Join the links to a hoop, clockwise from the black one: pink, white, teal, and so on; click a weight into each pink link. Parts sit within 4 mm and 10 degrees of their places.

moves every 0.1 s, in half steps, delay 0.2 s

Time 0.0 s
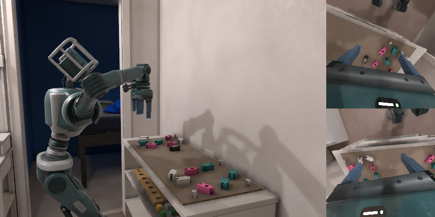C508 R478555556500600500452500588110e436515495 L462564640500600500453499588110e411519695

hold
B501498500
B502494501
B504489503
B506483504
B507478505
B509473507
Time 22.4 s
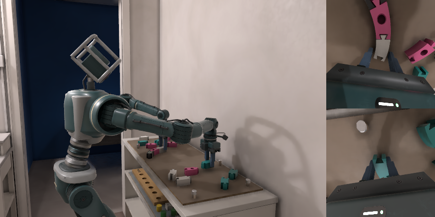C508 R562621569501600499547499412032e520561507 L501621643500600500450500586044e437549679

R466474541500506502500 L481478529500512500500
R450490565500508500500 L472492543500516500500
R436496584500510500500 L466498552500520500500
R424500598500512500500 L460500557500522500500
R418502606500514500500 L458500560500524500500
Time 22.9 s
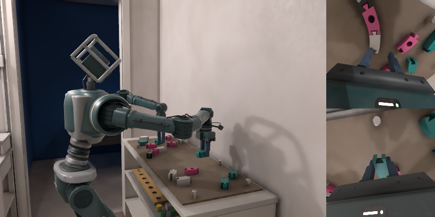C508 R555610578500600499544499410032e521558511 L497613649500600500456500590044e431543684

R416502606500514500500 L458500560500524500500e446494531
R414500606500514500500 L459498560500524500500
R416498606500514500500 L459498560500524500500
R418500606502514500500 L460498557500522502500
R418500606502512500500 L464500551502520502500
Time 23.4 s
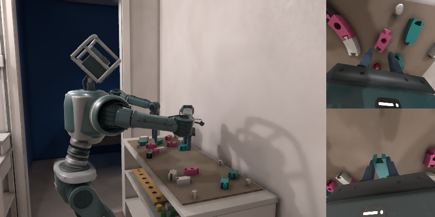C508 R533611605500600499533499405032e522560532 L486612664500600500477500597044e417543692

R416502606500512500500 L473500539502516500500
R418502606500514500500 L482500527500510500500
R424508598502512500500 L491500514500506500500
R436514582502510500500 L497500505
R451516561502508500500
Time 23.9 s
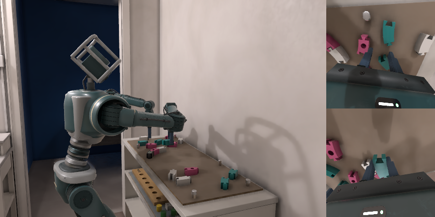C508 R511611634500600499521499402032e515561560 L478612676500600500493500600044e406544697

R468510540502506500500
R482504523
hold
hold
hold
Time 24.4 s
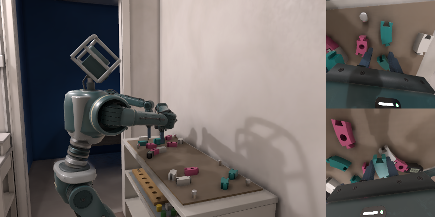C508 R499613649500600500514500401032e506562574 L477612677500600500494500600044e406544697

R515502499
R533508499
R556514498500502500500
R573518496
R563516496
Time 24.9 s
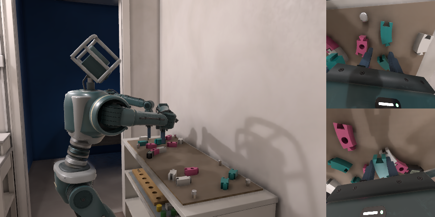C508 R502614649500600500514500401032e506562574 L477612677500600500494500600044e406544697

R544510498
R520510501
R506512501
R500518500
R498522500
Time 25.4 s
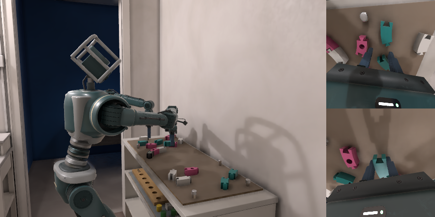C508 R515618648500600500513500401032e506562574 L477612677500600500494500600044e406544697

R498526500
R498526502
R498522502
R498518500
R500510500500502500500
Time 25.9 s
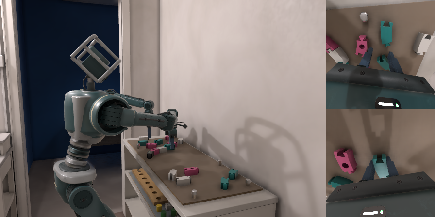C508 R515624648500600500514500401032e505564574 L477612677500600500494500600044e406544697

hold
hold
R500502500500500500512
hold
hold
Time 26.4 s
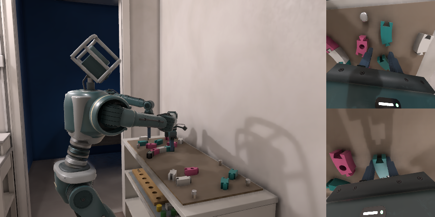C508 R515626648500600500513500401032e505566574 L477612677500600500494500600044e406544697

hold
R500496500 L500500498
R500484500 L502502490
R500468500 L504504481
R500450498 L508504467e518492494
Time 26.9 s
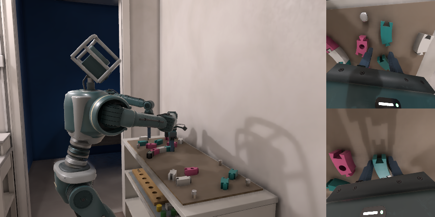C508 R515626648500600500513500401044e505566574 L477612677500600500494500600044e406544697

R503442497500502500500 L508502457
R512450484500510500500 L509506453
R522468466500520500500 L508512455
R540486443500534500500 L508512463
R554496424500548502500 L506508473
